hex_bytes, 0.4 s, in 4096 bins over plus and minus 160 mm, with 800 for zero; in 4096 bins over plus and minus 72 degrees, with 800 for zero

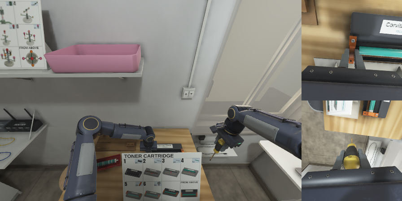R 356 518 314, 0 100 0, -22 0 98, 32. L -15 758 400, 0 100 0, 100 0 1, 13. Base. Camera 822, 0 59 81, 100 0 0

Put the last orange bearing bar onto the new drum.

800800800800800800FFE8007F480C800800800C3A800800800
